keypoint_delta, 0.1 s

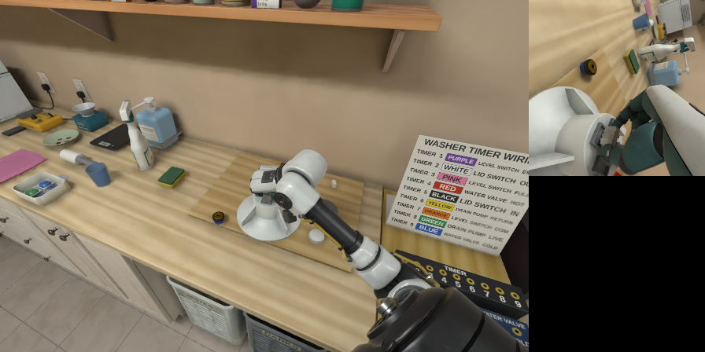R 8 499 502, 11 88 46, -97 -1 24, 11, tips 15 29 124, 15 65 125, 7 45 63, -10 43 56, -22 42 51. Base. Head -35 40. Camera 1537, 0 65 76, 100 0 0

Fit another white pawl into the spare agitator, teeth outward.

R500507499490500503512501498t501511497i502489497m500499500r500499500l501499500 B500500500
